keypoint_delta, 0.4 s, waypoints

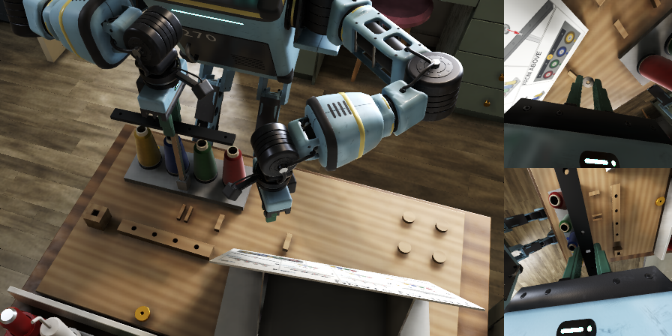R -152 685 594, 0 100 0, -27 0 -96, 23. L 37 846 496, -2 100 0, -24 -1 97, 20. Base. Camera 966, 0 81 58, 100 0 0

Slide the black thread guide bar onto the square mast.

R495508516494500478507500522 L500500500505500480495500520 B500500500
